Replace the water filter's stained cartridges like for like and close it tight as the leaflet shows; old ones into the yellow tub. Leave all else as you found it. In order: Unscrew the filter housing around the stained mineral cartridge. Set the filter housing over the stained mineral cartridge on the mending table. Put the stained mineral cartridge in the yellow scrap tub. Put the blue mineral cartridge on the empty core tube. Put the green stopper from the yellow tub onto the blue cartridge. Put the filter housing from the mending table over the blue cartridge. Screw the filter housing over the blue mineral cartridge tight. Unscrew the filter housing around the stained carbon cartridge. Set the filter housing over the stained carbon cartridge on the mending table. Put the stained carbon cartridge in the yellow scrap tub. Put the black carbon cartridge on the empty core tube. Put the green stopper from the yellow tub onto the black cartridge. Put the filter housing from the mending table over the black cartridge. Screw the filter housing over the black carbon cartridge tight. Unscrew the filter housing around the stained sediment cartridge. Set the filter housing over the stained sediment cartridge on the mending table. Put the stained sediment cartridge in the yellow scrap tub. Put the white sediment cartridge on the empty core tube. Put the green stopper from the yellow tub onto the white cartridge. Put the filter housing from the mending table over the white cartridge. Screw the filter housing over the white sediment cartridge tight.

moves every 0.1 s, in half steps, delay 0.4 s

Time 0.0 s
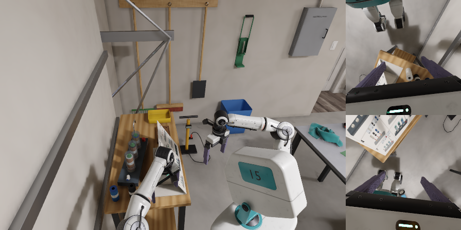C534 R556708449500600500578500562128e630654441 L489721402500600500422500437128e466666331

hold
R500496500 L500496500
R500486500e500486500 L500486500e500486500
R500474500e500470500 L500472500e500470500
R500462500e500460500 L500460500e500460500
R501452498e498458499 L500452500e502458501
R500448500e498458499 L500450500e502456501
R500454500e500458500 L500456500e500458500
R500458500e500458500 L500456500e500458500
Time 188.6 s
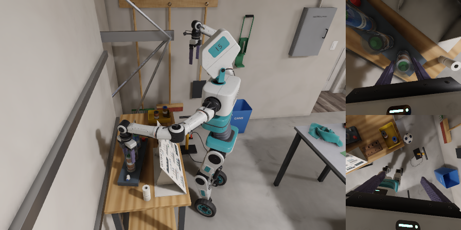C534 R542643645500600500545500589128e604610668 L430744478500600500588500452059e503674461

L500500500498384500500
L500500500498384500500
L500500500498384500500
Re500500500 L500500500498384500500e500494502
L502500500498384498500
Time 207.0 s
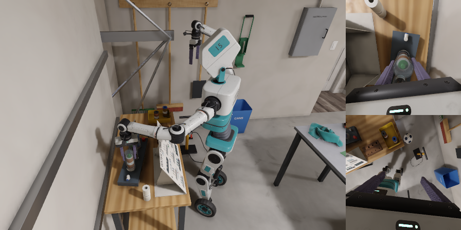C534 R542642645500600500545500589128e604609669 L430741478500600499409499458059e503675461

L502476500
L502448500
L500420500
L498404500
L500398502
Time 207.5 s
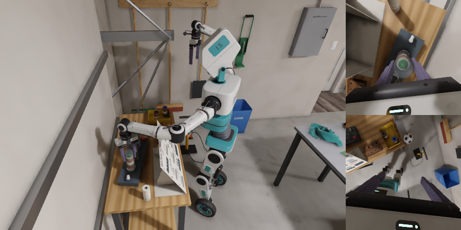C534 R542643645500600500545500589128e604609669 L430739478500600500414500448059e503674460

L500398500
L501400494
L502410486e485464520
L504450454
L507494420
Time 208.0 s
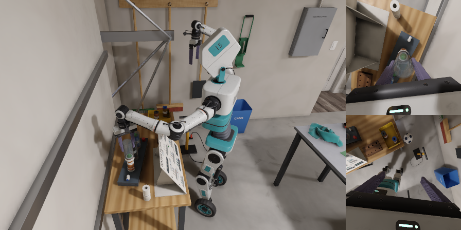C534 R542643646500600500545500589128e604609669 L430713478499600500414500449059e500669463

L509536404
L509560406
L508574414
L507580420
L509584422
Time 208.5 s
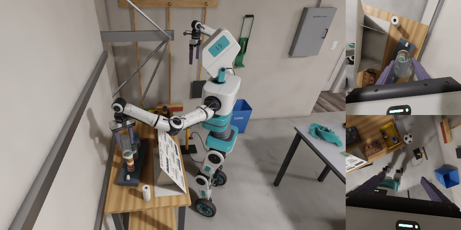C534 R542642645500600500545500589128e604610669 L431705463500600501414500449059e501666463

L508586428
L505586450
L502586472
L500586488
L501582496
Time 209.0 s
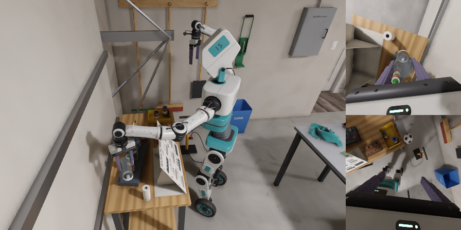C534 R542642645500600500545500589128e604610669 L433727441500600501414500449059e505671459

L500570500
L500552500500500500516
L500528500
hold
hold
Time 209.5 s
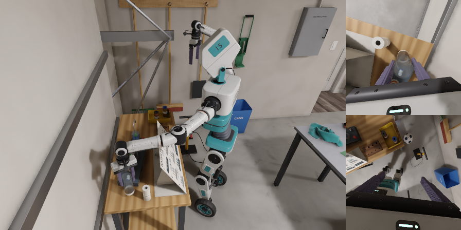C534 R542643645500600500545500589128e604610669 L433750437500600500414500449059e505676459

hold
hold
hold
hold
hold
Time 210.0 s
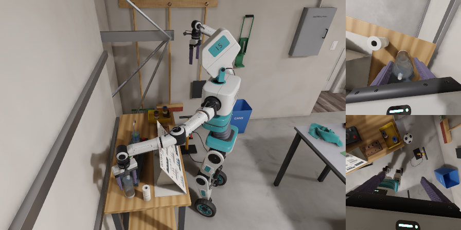C534 R542643646500600500545500589128e604610669 L433753437500600500414500449075e505677459

L500474500
L500444500
L500416500
L499404506502502502491
L495414538509508505500
L492434574515516508500
L488460603523522511500
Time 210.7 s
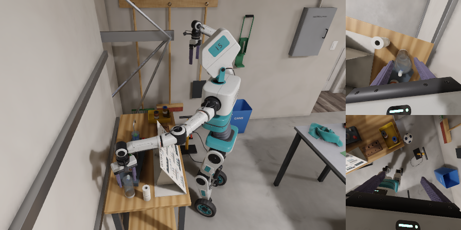C534 R542643646500600500545500589128e604610669 L433742437500600500414500449075e506675459

L487480621529526512500
L486494627531528510500
L487500625531526508500
L490506602527522506500
L494508572520516505500
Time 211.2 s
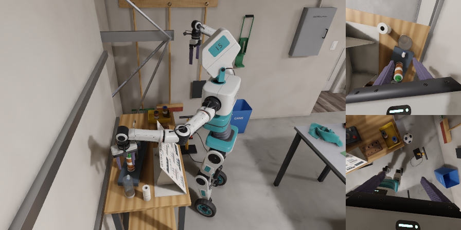C534 R542643646500600500545500589128e604610669 L431727458492598516407499463066e510673455

L497508538512508504500
hold
hold
hold
L500500500
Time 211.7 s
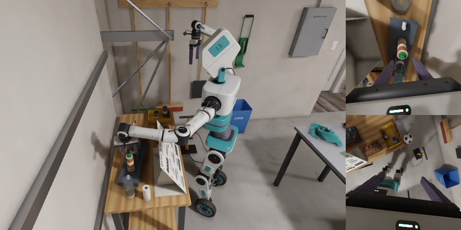C534 R542643646500600500545500589128e604610669 L429728481492593536402499479066e510674455

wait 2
Re499510490 L500530500e500518500
L500560500
L500576498
L500572500500500500465
L500552500
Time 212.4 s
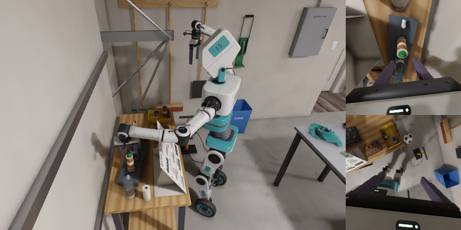C534 R542643646500600500545500589128e604610669 L430730481492593537402499479066e510675455

L500528500
L500510500
hold
hold
hold
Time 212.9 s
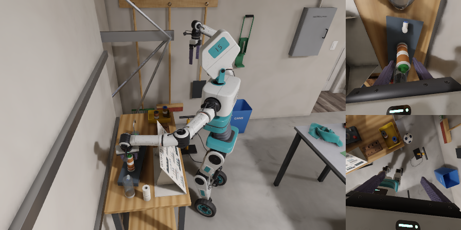C534 R542643646500600500545500589128e604611668 L429746481492593537402500479053e510678455

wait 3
L500474500
L500446500
L500428500
L500422500
L500418500
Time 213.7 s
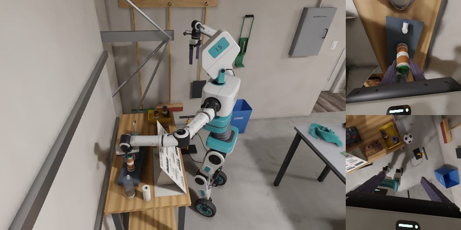C534 R542643645500600500545500589128e604611668 L429744481492593537402500479042e510678455

L500418502
L503416508
L507420521500502500500
L519446555500508500500
L530472587500512500500
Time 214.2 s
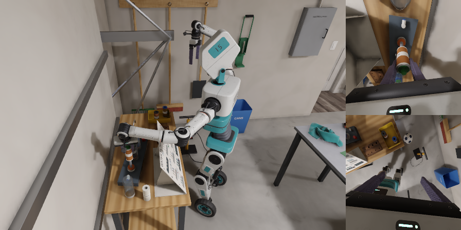C534 R542643645500600500545500589128e604611668 L429723481492593537402500479042e509675456

L536488604500514500500
L539496610502514498500
L541500613502516498500
L541500613502516498500e486496512
L541502615502514498500e484496516
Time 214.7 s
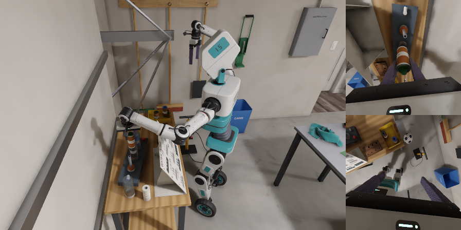C534 R542643646500600500545500589128e604611668 L436710498494593536401499486042e508674457

L541506615502514500500e477494521
L541514613502514500500e470498526
L539522610502514498500e465504532
L540532606502514498500
L538536606500514500500
